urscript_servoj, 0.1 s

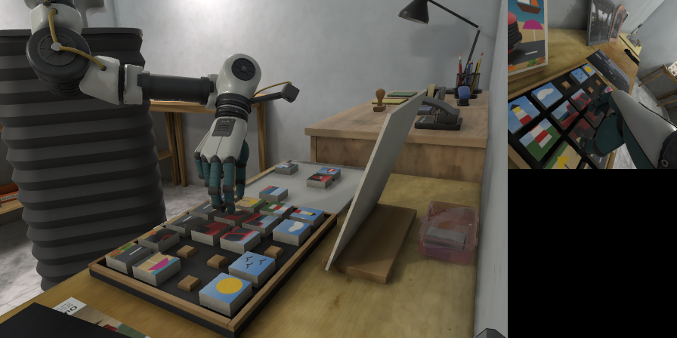R joints -8 27 88 -3 -102 124, 250 -498 65, 0 1 -100, -58 -81 -1, 52, tips 15 13 124, 24 80 125, 6 80 126, -10 40 62, -21 39 57. Torso joints 450. Base. Camera 120 -1061 292, 28 91 -29, 95 -31 -5
servoj([-0.1352, 0.4714, 1.5440, -0.0524, -1.7844, 2.1641])
rq_move(118)
set_thumb([0.015, 0.013, 0.124])
set_index([0.024, 0.080, 0.125])
set_middle([0.006, 0.080, 0.126])
set_ring([-0.010, 0.040, 0.062])
set_little([-0.021, 0.039, 0.057])
set_torso([0.450])
set_base([0.000, 0.000, 0.0000])

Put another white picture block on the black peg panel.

servoj([-0.0535, 0.3426, 1.4986, -0.2683, -1.6479, 1.8875])
set_index([0.024, 0.079, 0.125])
set_middle([0.006, 0.079, 0.126])
set_ring([-0.010, 0.040, 0.064])
set_base([0.000, 0.000, -0.0003])
